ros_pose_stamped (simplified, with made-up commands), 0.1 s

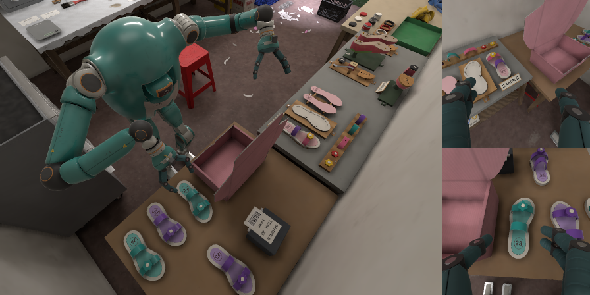R 505 -210 902, 59 5 -81, 9 -100 0, 79, tips 0 -49 145, 12 48 146, -12 48 146. L 467 367 1023, 64 -41 -65, -58 -81 -5, 126, tips 0 75 145, 12 -74 147, -12 -74 147. Base. Camera 803 -327 1627, -34 38 -86, 73 68 1
right_pose: {position: {x: 0.5050, y: -0.2096, z: 0.9024}, orientation: {x: -0.950, y: -0.041, z: -0.309, w: 0.014}}
right_gripper: {position: 0.0795}
right_thumb: {thumb_x: 0.0000, thumb_y: -0.0489, thumb_z: 0.1454}
right_index: {index_x: 0.0115, index_y: 0.0477, index_z: 0.1464}
right_middle: {middle_x: -0.0115, middle_y: 0.0477, middle_z: 0.1464}
left_pose: {position: {x: 0.4671, y: 0.3673, z: 1.0235}, orientation: {x: 0.862, y: -0.286, z: 0.404, w: 0.105}}
left_gripper: {position: 0.1261}
left_thumb: {thumb_x: 0.0000, thumb_y: 0.0752, thumb_z: 0.1454}
left_index: {index_x: 0.0115, index_y: -0.0741, index_z: 0.1465}
left_middle: {middle_x: -0.0115, middle_y: -0.0741, middle_z: 0.1465}
base: {forward: 0.0000, left: 0.0000, turn_left: 0.000}

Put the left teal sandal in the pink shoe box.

right_pose: {position: {x: 0.5206, y: -0.2113, z: 0.8902}, orientation: {x: -0.954, y: 0.014, z: -0.301, w: -0.013}}
right_gripper: {position: 0.0734}
right_thumb: {thumb_x: 0.0000, thumb_y: -0.0477, thumb_z: 0.1454}
right_index: {index_x: 0.0115, index_y: 0.0426, index_z: 0.1464}
right_middle: {middle_x: -0.0115, middle_y: 0.0426, middle_z: 0.1464}
left_pose: {position: {x: 0.4670, y: 0.3672, z: 1.0236}, orientation: {x: 0.862, y: -0.286, z: 0.404, w: 0.105}}
base: {forward: 0.0000, left: 0.0001, turn_left: 0.000}
